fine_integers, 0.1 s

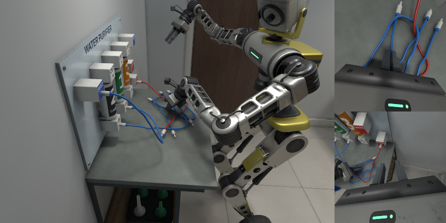R 430 -351 267, 65 16 -74, 24 -97 0, 28. L 454 -75 17, 37 -42 -83, -76 -65 -1, 5. Base. Camera 556 849 616, -9 -83 -55, -100 10 1
42987,-35099,26716,-28326,-3403,-10907,2829,45378,-7547,1655,25400,-11658,7814,460,0,0,0

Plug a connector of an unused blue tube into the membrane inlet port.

42987,-35100,26717,-28326,-3403,-10907,2829,44273,-6191,2954,25404,-11653,7829,1,-4,-1,0
